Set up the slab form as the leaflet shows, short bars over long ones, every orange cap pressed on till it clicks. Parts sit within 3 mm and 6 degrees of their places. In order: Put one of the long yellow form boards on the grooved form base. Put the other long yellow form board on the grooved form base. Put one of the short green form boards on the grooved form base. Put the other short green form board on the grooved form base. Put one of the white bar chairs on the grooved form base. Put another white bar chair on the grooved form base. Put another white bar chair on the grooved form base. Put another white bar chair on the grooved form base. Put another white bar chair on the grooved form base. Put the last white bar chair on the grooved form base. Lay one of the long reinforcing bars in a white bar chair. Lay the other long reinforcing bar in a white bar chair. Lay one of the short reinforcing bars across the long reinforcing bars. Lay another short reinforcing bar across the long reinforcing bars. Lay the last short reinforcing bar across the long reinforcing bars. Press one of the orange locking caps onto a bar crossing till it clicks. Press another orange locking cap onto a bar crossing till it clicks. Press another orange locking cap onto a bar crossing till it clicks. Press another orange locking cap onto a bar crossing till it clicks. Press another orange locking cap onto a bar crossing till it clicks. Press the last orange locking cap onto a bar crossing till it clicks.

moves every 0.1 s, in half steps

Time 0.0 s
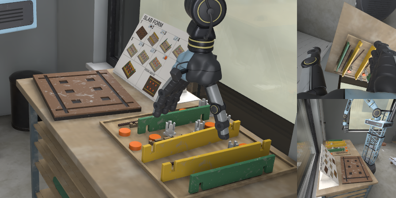C523 R535624521500600500427500568153t500408676i530590678m500590678r470590678e492447518

hold
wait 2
R500498500e493502500
Re488504499
Re488504499
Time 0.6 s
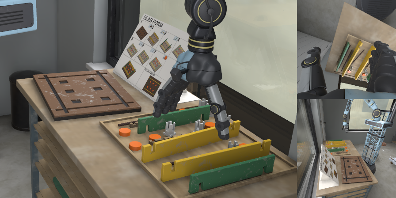C523 R535624521500600500427500568153t500408676i530590678m500590678r470590678e490448517

Re487504498
Re484506498
Re481508499
Re478508499
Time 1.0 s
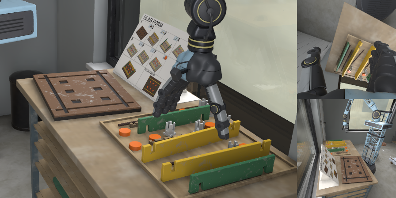C523 R535624522500600500427500568153t500408676i530590678m500590678r470590678e487449517

R498498499e476510500
Re474512499
R500498500e472512497
Re471514499
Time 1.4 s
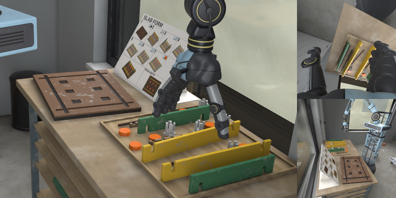C523 R535624521500600500427500568153t500408676i530590678m500590678r470590678e482451517

Re471516499
Re471516499
Re471516499
R498500499e471518499
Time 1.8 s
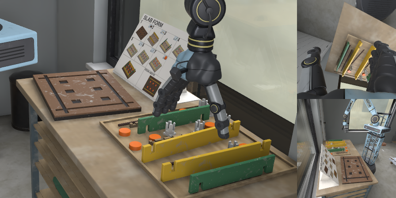C523 R535624522500600500427500568153t500408676i530590678m500590678r470590678e475455517

Re470518501
Re470520501
Re469520502
Re469522502
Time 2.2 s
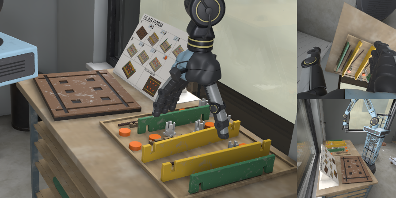C523 R535624522500600500427500568153t500408676i530590678m500590678r470590678e469459517

Re469522502
R498500499e470522501
Re472522502
Re473524503
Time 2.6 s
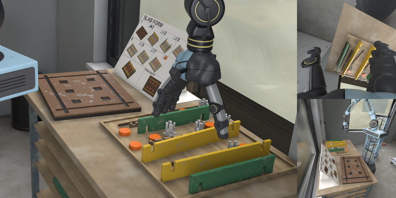C523 R535624521500600500427500568153t500408676i530590678m500590678r470590678e462464518

Re472524505
Re472526505
Re473524503
Re479520502
